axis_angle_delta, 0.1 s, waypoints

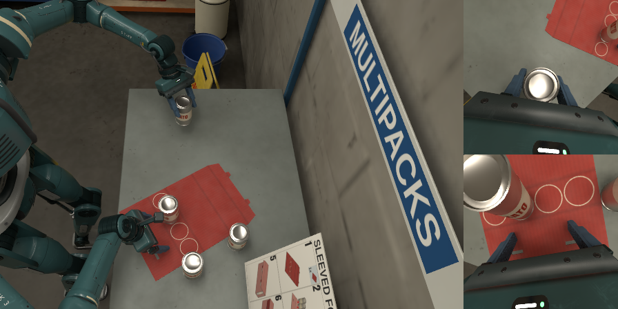R 408 -125 837, 39 22 -89, 48 -88 0, 103. L 500 250 955, 30 -39 -87, -79 -61 0, 56. Base. Camera 513 -471 1878, 12 50 -86, 99 -8 9

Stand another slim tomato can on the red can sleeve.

right position: -0.5 0.6 -0.5; rotation: -0.31 0.50 0.81 0.6; gripper: 10.3
left position: 0.1 0.0 0.0; rotation: -0.76 0.63 -0.16 0.4; gripper: 4.5
base: 0.0 0.0 0.0
